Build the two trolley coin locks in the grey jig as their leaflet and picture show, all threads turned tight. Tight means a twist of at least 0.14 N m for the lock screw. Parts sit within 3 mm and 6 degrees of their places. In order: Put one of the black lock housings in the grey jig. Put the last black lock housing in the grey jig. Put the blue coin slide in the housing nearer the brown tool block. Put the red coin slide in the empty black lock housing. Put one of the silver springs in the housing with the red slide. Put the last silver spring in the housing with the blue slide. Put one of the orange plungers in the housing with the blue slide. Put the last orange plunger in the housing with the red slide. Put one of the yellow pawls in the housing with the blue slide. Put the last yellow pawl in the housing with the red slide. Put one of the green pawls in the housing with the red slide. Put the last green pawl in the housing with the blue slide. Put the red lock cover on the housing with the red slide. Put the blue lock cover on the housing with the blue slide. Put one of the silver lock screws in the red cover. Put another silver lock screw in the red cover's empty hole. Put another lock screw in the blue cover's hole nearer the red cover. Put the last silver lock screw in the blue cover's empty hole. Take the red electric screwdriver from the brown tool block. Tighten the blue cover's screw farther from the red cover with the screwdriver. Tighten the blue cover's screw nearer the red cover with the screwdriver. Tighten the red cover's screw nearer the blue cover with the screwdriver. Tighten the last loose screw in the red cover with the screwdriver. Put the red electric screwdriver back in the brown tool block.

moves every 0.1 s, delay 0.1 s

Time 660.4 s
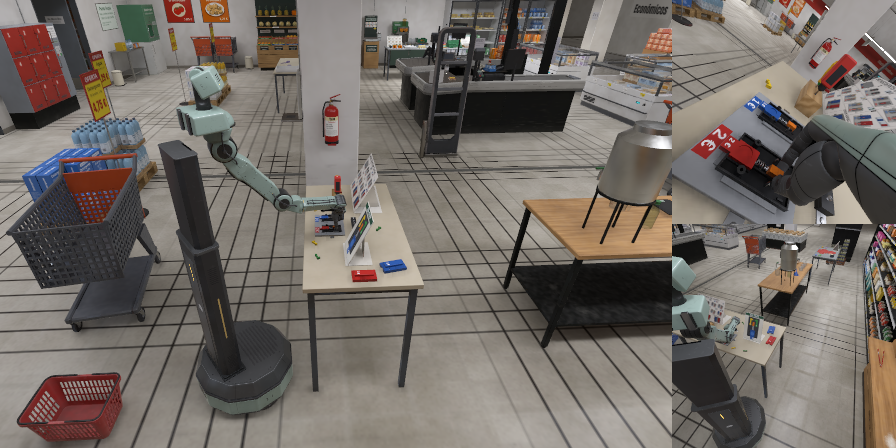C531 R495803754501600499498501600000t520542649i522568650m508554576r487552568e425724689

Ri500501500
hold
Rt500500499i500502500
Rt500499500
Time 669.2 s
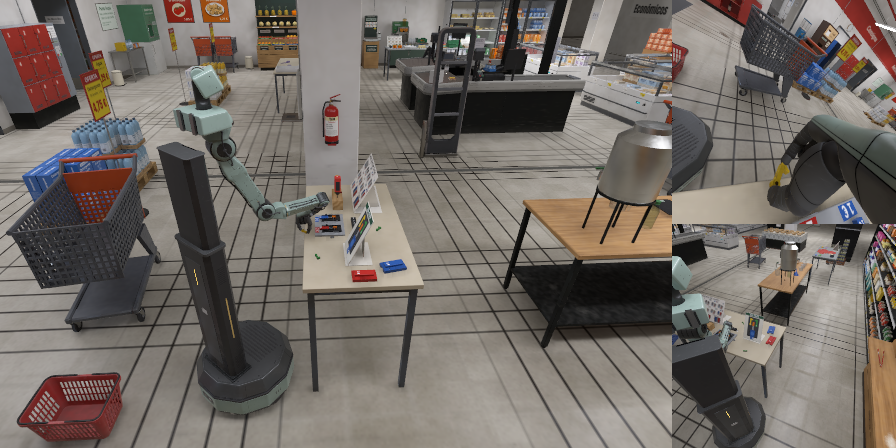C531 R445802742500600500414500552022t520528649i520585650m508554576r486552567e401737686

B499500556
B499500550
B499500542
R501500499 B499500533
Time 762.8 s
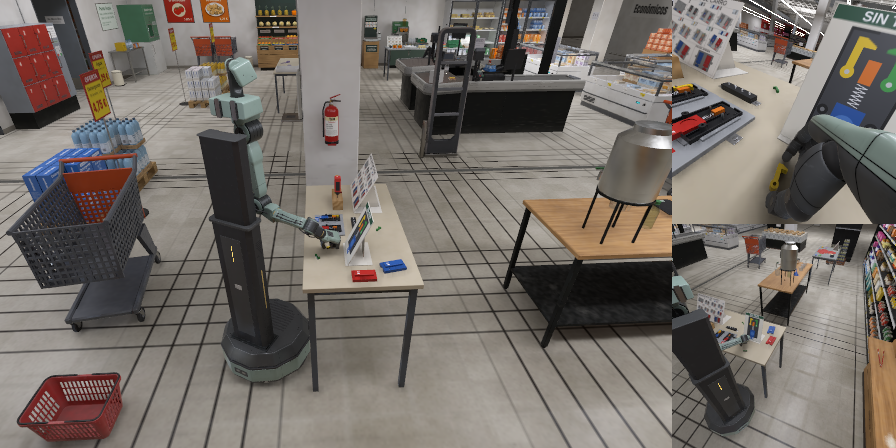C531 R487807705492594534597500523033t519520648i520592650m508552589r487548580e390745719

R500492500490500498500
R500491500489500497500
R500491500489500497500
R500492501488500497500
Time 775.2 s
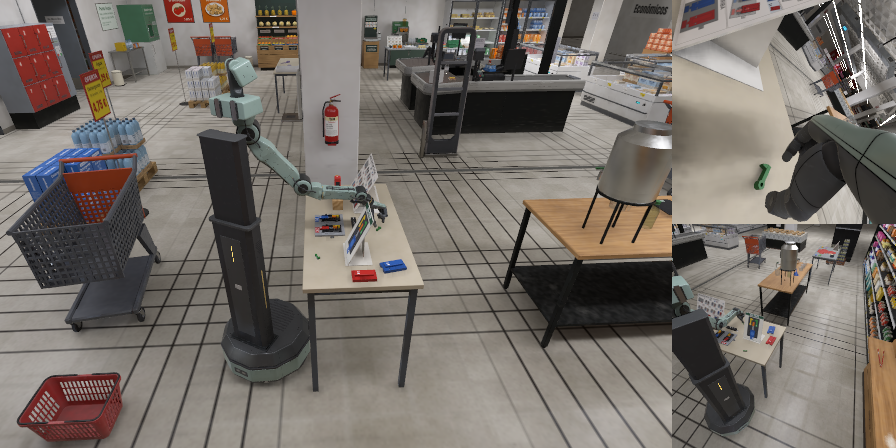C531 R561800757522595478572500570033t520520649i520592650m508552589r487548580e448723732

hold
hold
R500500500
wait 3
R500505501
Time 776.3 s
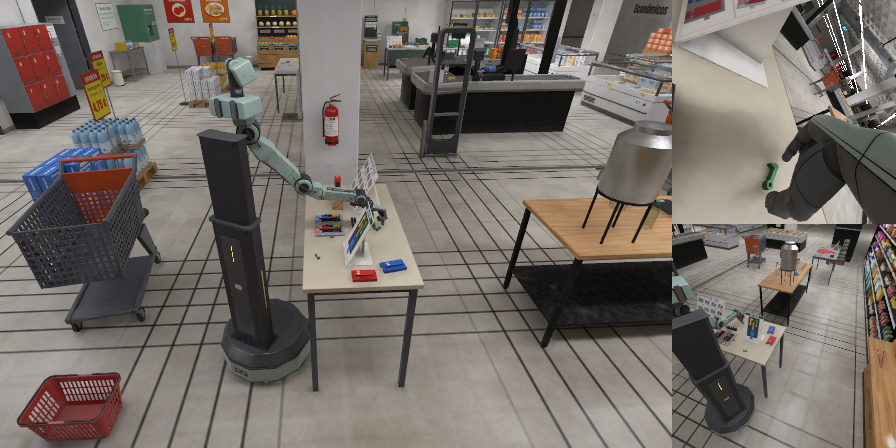C531 R561806758522595478572500570033t520520649i520592650m508552589r487548580e450722733

R500507500
R500503500
hold
hold
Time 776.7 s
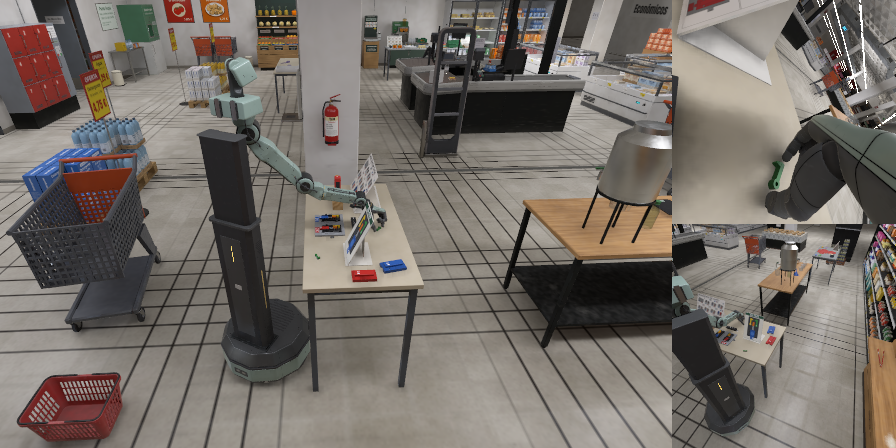C531 R561808758522595478572500570033t520520649i520592650m508552589r487548580e451721733

Rt500502500i500499500
Rt500505500i500496500
Rt500505500
Rt500505500i500496500
Rt500504500i500496500
Rt500504500i500496500
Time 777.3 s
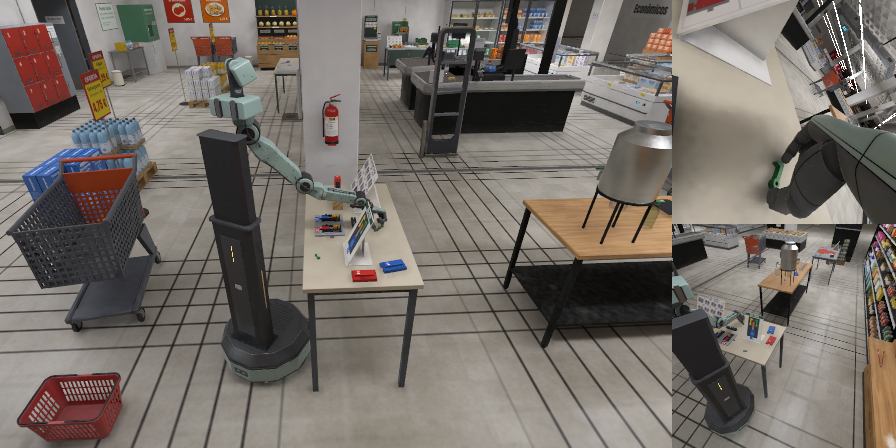C531 R561808758522595478572500570025t520526649i520588650m508552589r487548580e451721733

Rt500504500i500496500
Rt500501500i500499500
Rt500505499i500495499m500500498r500500498
Rt500507499i500493499m500500496r500500496
hold
Rt500508499i501492499m500500496r500500496
Rm500500496r500500497
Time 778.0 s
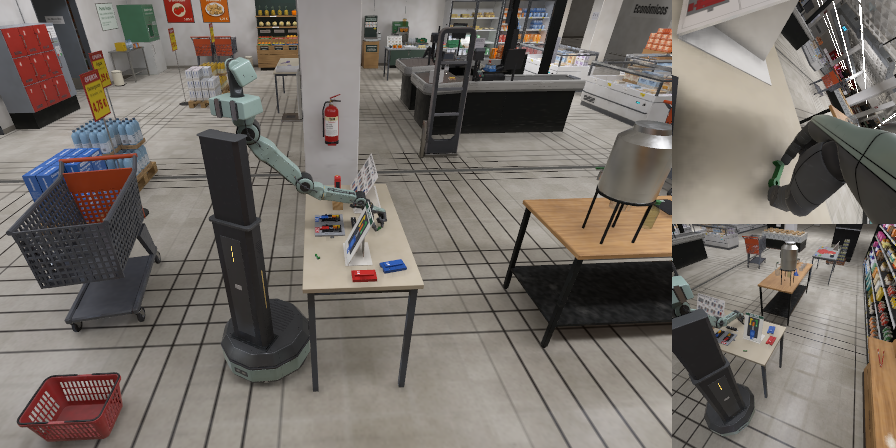C531 R561808758522595478572500570022t520528649i520585650m508552586r487548576e451721733

Rm500500496r500500497
Rt501508498m500500496r500501497
hold
Rm500500496r500501497
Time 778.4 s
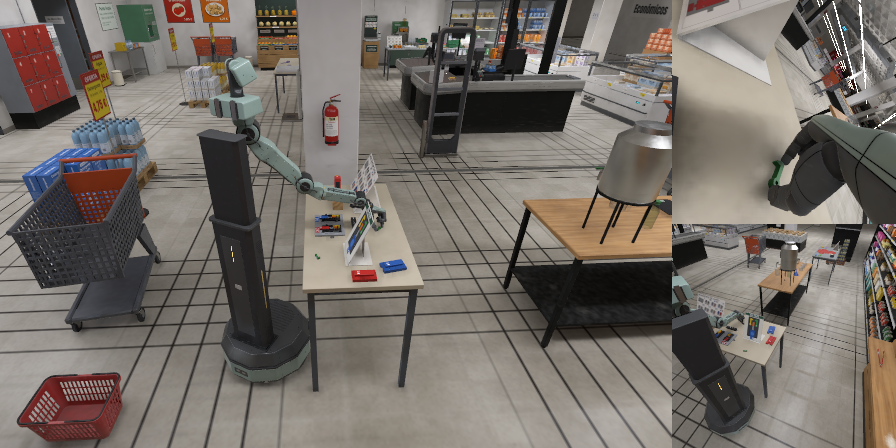C531 R561808758522595478572500570021t519528649i520585650m508553581r487549572e451721733

hold
Ri501491499m500501497r500501497
R500498500
R500496500
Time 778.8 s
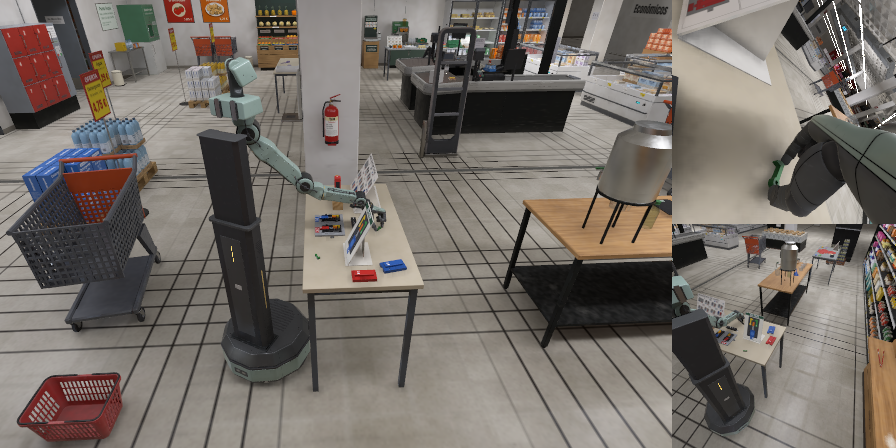C531 R561808758522595478572500570021t520529649i519585650m508553577r487550569e451721733

R500495500t500508499r500501499
R498491500500502500500
R496486500500504500500t500507499i501493498
R489484499500506500500r500500501
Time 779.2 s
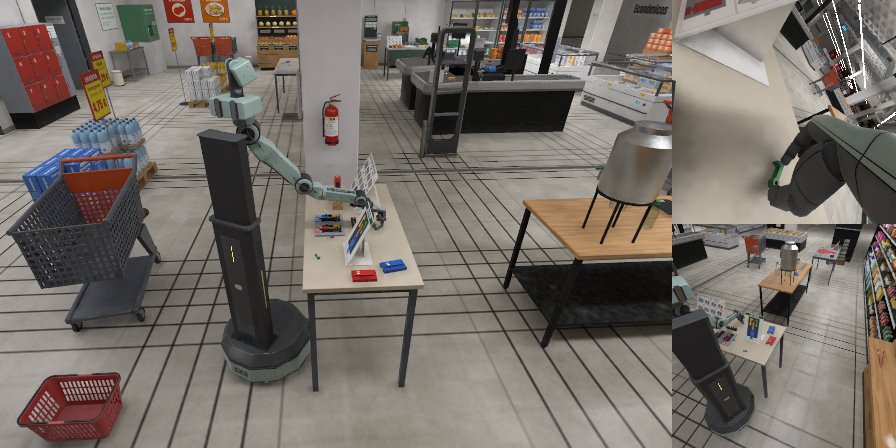C531 R561805758522595478573500569022t520528649i520585650m508554576r487551567e449722733

R482482498500507500500t500508498i501492498
R473486497500509501500
R465490497499511500500r500500499
R458494496499513500500
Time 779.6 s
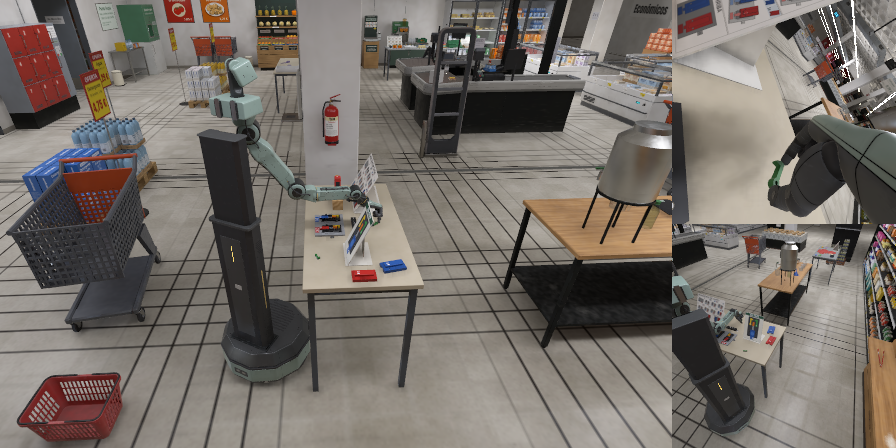C531 R553798756519595476580499560022t520528649i520585650m508554576r487551568e437731732

R453497495500514501500
R450500495500515501500
R449501494499515501500
R450501494499515501500
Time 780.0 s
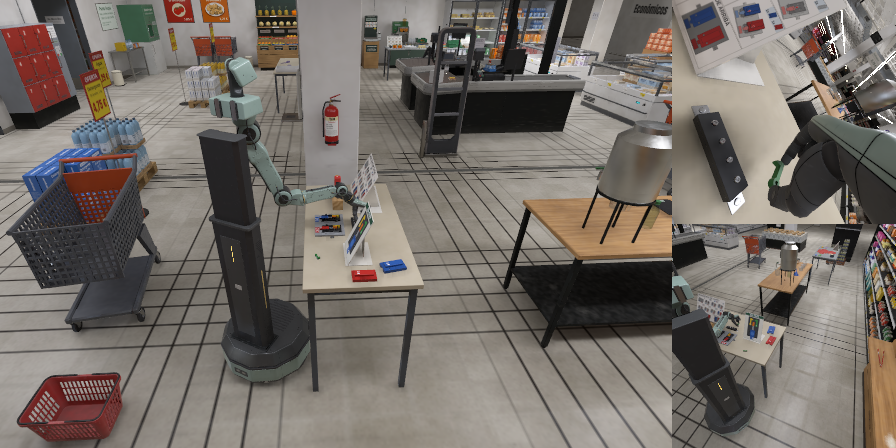C531 R530796754513595472592499540022t519528648i520585650m508554576r487551567e412742730

R453501495499514500500
R457502495499513501500
R462502496499512501500
R467501496499510501500
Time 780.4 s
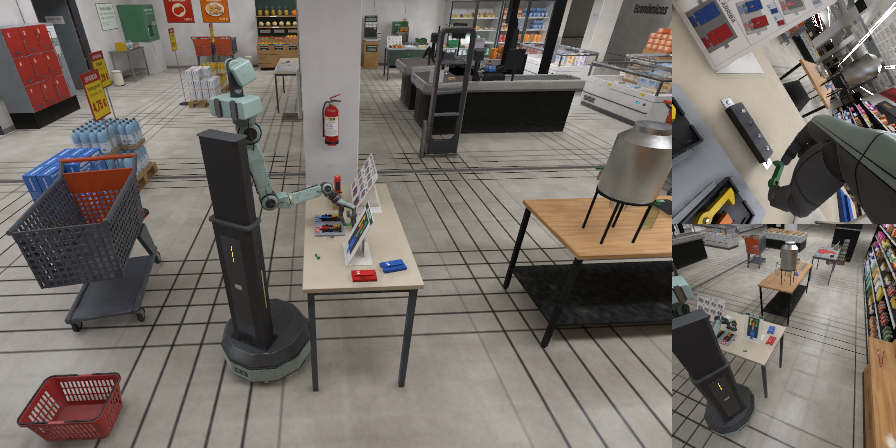C531 R512796751508595470597499522022t519528648i520585650m508554576r487551567e399744727

R471501497500508501500
R476502498500507501500
R482503498500506501500
R489505499
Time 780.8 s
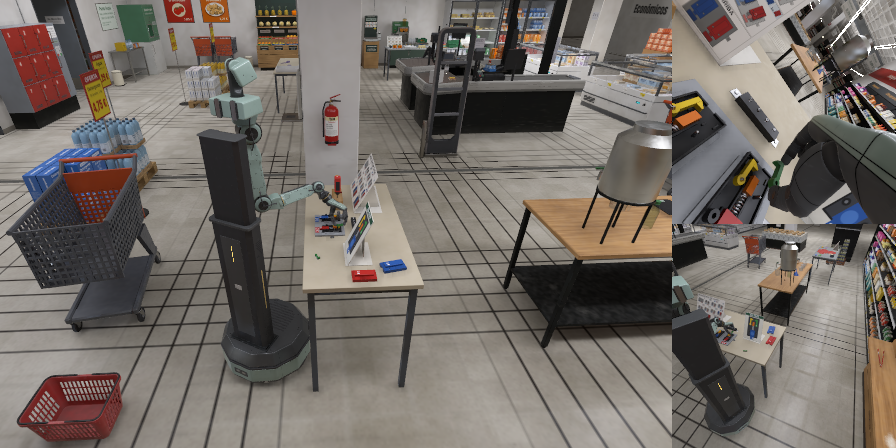C531 R498797750503595469600499508022t519528648i520585650m508554576r487551567e388745723

R495507500499501501500
R499506500
hold
R500501500
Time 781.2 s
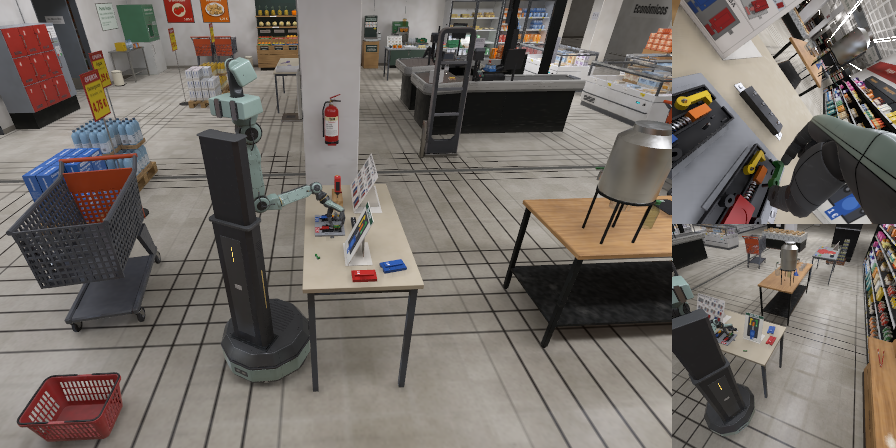C531 R496799749502595469600500506022t519528648i520585650m508554576r487551567e388745723

hold
hold
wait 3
R500501499500499499500
R500502498
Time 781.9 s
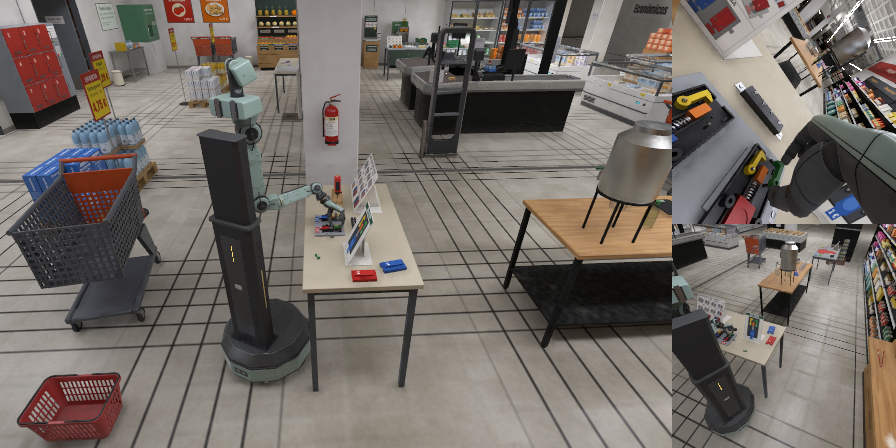C531 R496799749502595469600500507022t519528648i520585650m508554576r487551567e388745723

R499503498500499500500
R500503499
R500503500
R500503500
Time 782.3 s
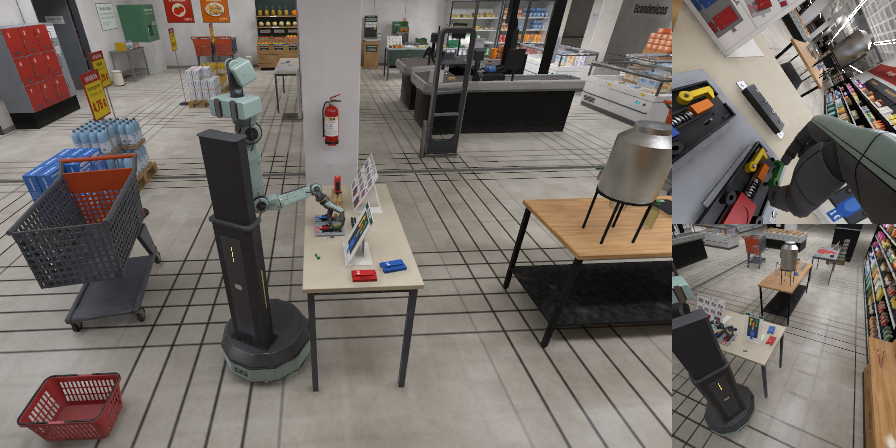C531 R496800749503595469600500508022t519528648i520585650m508554576r487551567e387745723

R500504500
R500504500
R500503500
R500503500
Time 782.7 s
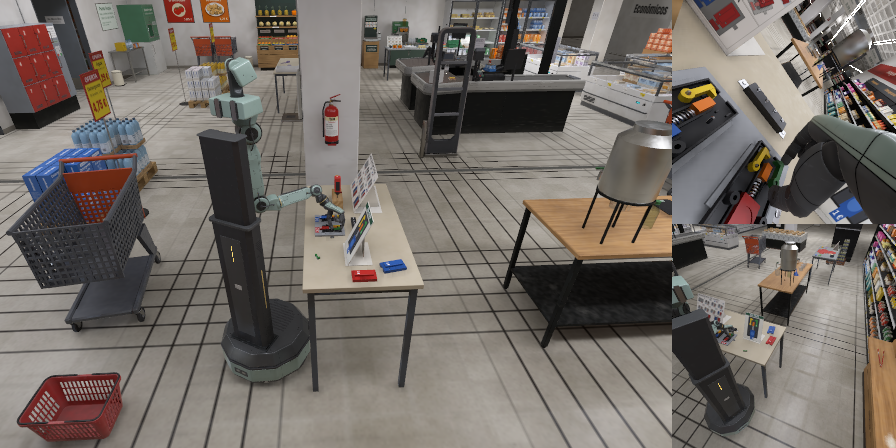C531 R496802749503595469600500507022t519528648i520585650m508554576r487551567e387745723

hold
R500501500
R500501500
hold
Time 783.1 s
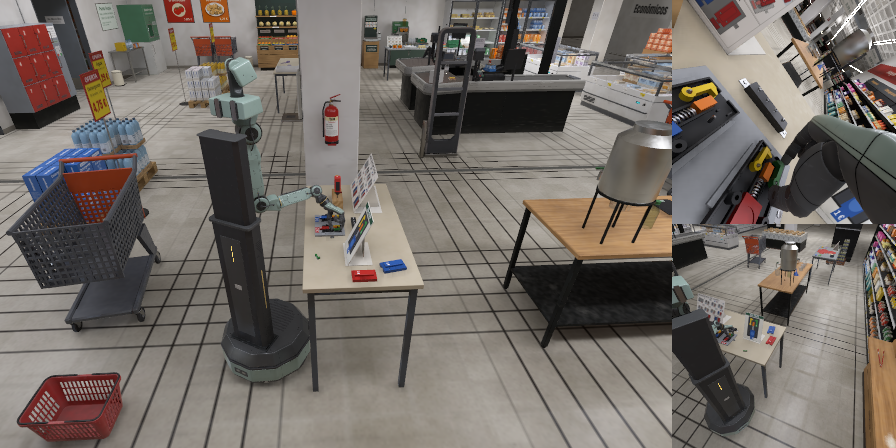C531 R496803749503595469600500507022t519528648i520585650m508554576r487551567e387745723

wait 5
Rt500504500i500496500
Rt500499500i500499500
Ri500501500
hold
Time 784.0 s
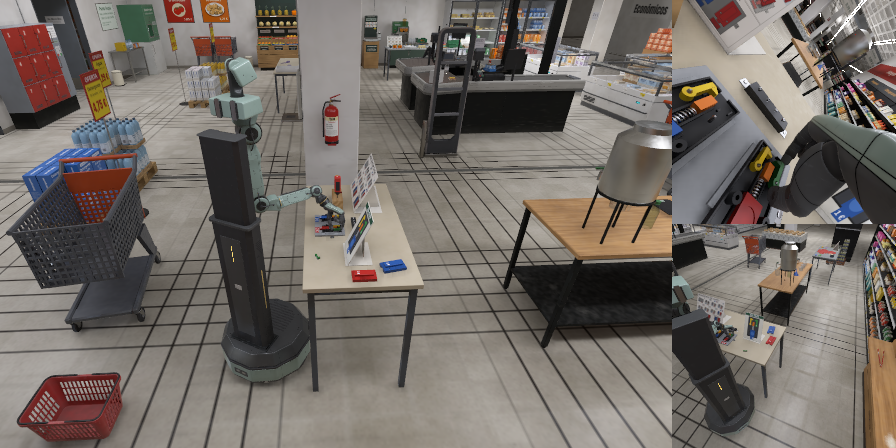C531 R496803749503595469600500507024t519526649i519586650m508554576r487551567e387745723

Rt500499500i500501500
Ri500501500
Rt500497500i500503500
Rt500497500m500499504r500499504
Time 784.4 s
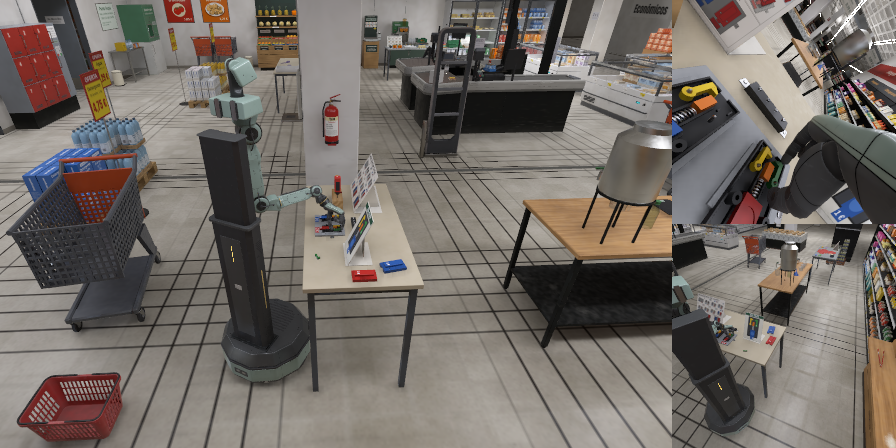C531 R496803749503595469600500507026t519525649i519588650m508554576r487551567e387745723

Rm500499508r500497507
Rm500498509r500497508
R500499500t500499500m500500507r500499507
R500498500m500500505r500500505
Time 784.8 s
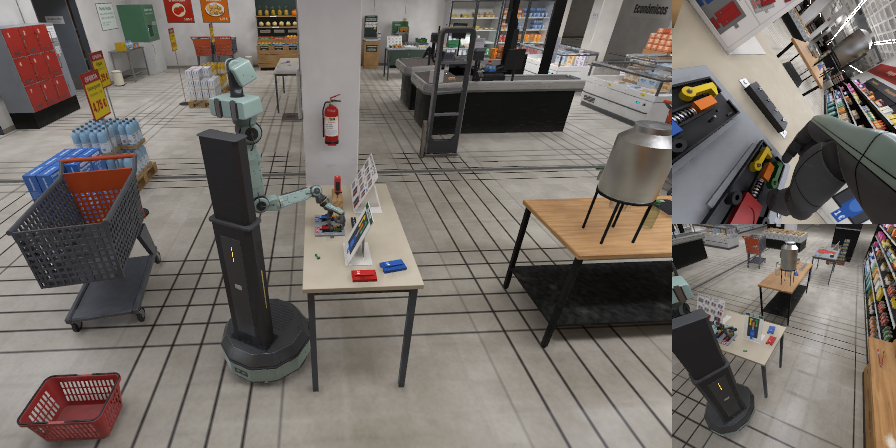C531 R496803749503595469600500507028t519523649i519590650m508552586r487548576e387745723

R500496500m500501504
R500493500r500500502
R500491500
R500489500
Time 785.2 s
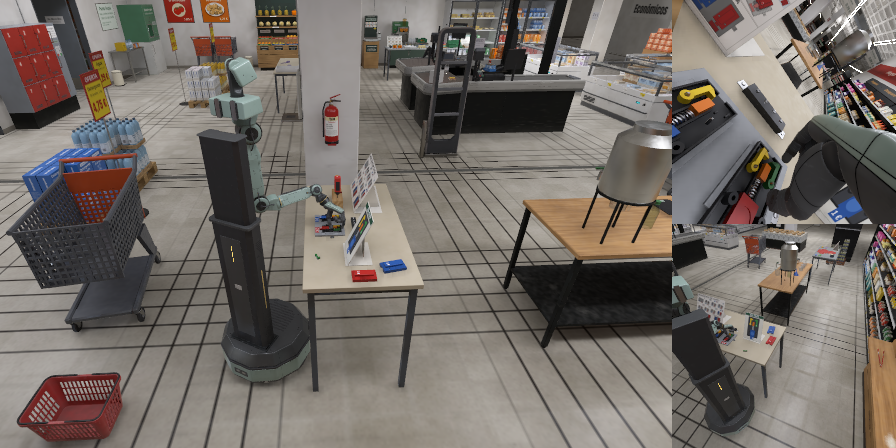C531 R496800749503595469600500508029t519523649i519590650m508552589r487548579e387745723

R500488499501501500500t500497500i500502500
R499488498501504500500
R497489494501507500500i500502500
R495488488502509500500
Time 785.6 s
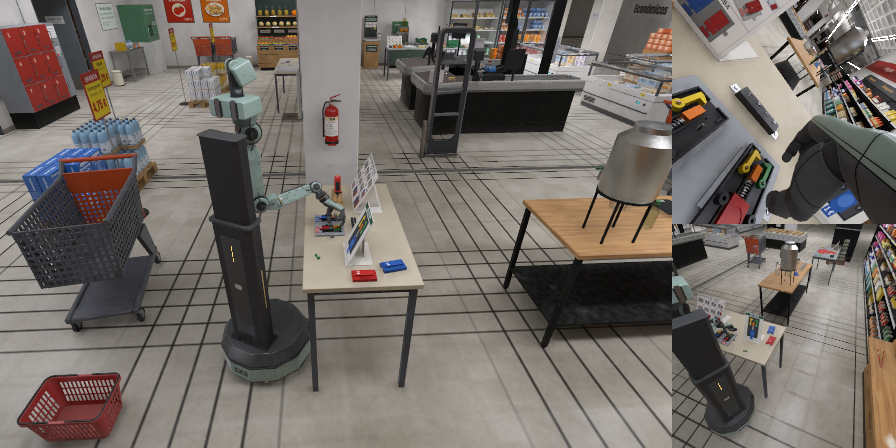C531 R495795748502595470600499503032t519520649i520591650m508553590r487548580e387745723

R492490480503512500500
R488494473504514500500
R485497468504516500500
R485498466503517499500
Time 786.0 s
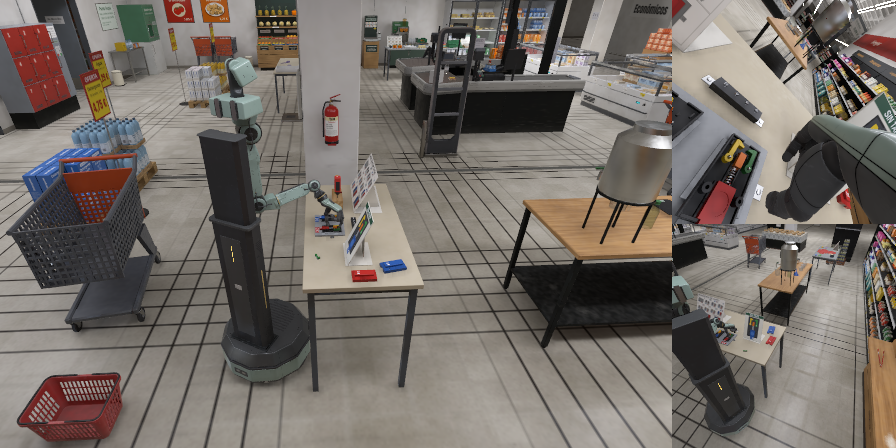C531 R490792737496597477598500481033t519520649i520592650m508553590r487548580e382745721

R484500465503518499500
R484500465503518499500
R484500465503518499500
R485500465503518498500
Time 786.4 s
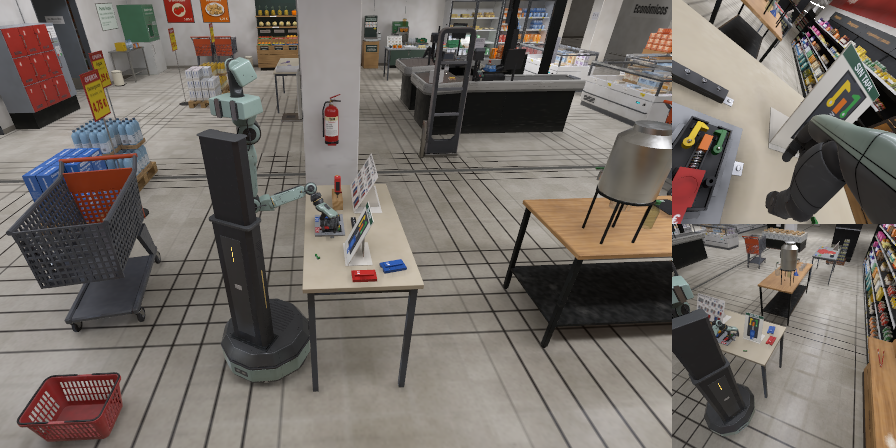C531 R484792723493598483591500458033t519520649i520592650m508553590r487548580e377745719

R484501465503518498500
R483500465503518498500
R483500466503518497500
R484500466502518497500
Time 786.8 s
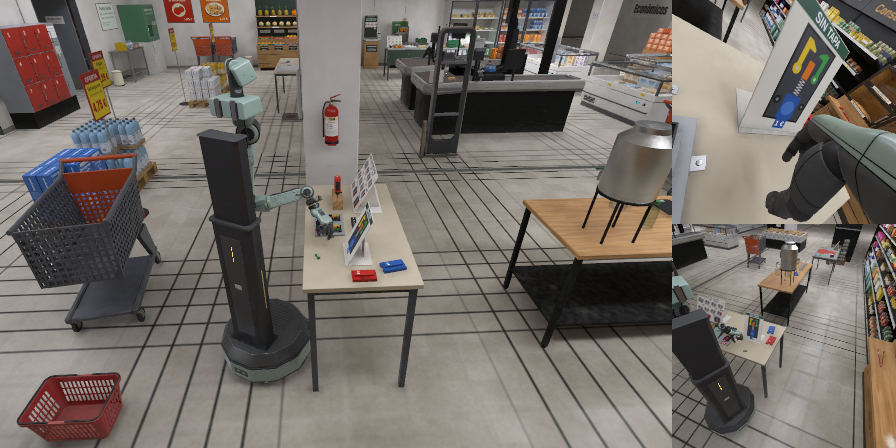C531 R477792708492599492576500435033t519520649i520592650m508553590r487548580e371744720

R484500466502517497500
R485500467502516497500
R486501470501515497500
R487503474500514498500
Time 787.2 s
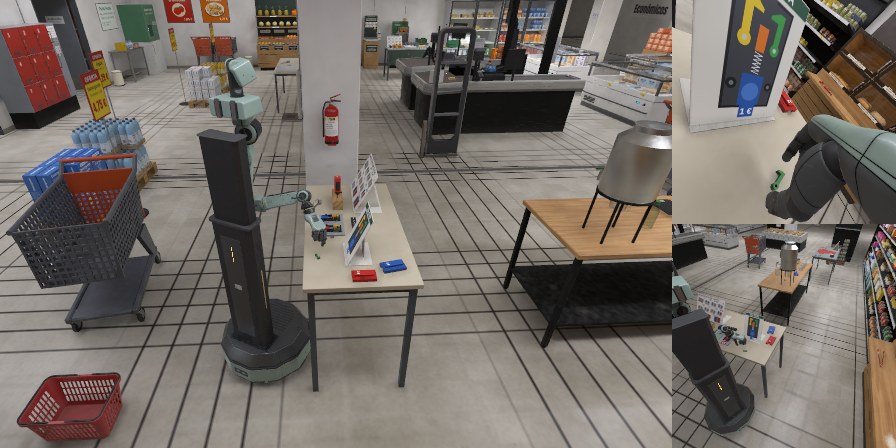C531 R470792693496600498557500418033t519520649i520592650m508553590r487548580e366744723

R489506478500512498500
R492509482500510498500
R494512488500509498500
R497513493500507499500
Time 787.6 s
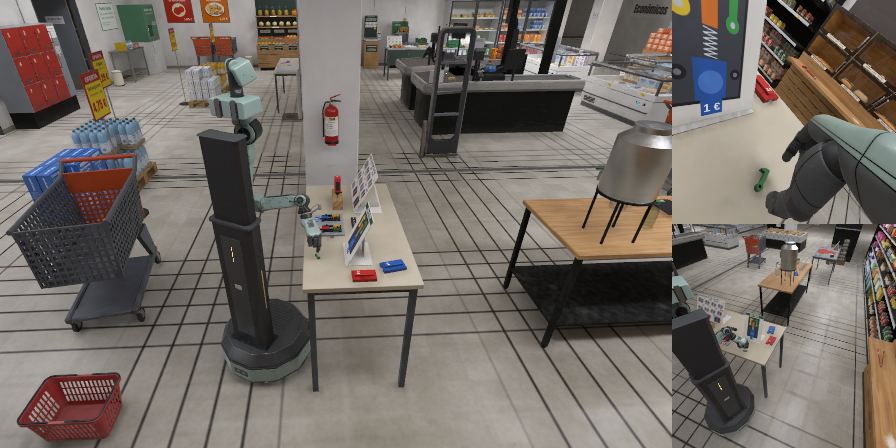C531 R466795684499600500541500409033t519520649i520592650m508553590r487548580e365743725

R499511497500504499500
R500509499500502500500
R500506500
R500503500
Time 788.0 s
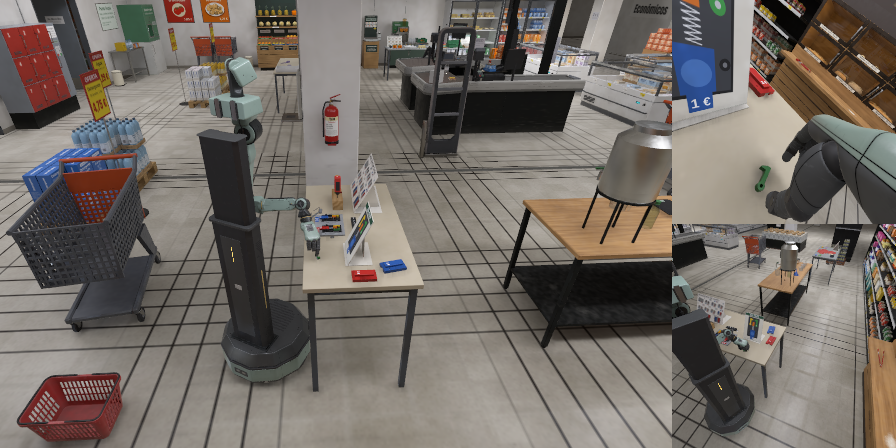C531 R465800683500600500536500407033t519520649i520592650m508553590r487548580e366743725

hold
hold
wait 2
R504501502
R508503503
